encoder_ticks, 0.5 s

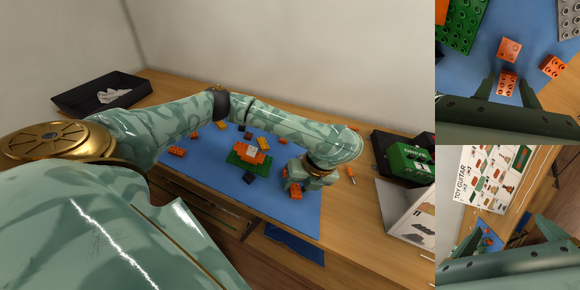R joints 77 117 -38 138 -89 70 -137, 386 -378 298, 64 19 -74, -36 -78 -51, 110. L joints 88 19 -87 97 112 -110 -28, 483 37 28, 1 0 -100, 63 -78 1, 51. Torso joints 236. Base. Head 47 49. Camera 164 57 466, 44 48 -76, 74 -68 0
2929,3383,1611,3613,1039,2840,494,110,3054,2260,1063,3154,3320,798,1733,51,236,0,0,2048,2587,2606

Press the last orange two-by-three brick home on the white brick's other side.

2929,3383,1611,3613,1039,2839,494,110,3054,2261,1064,3154,3320,798,1728,11,236,0,0,2048,2586,2606
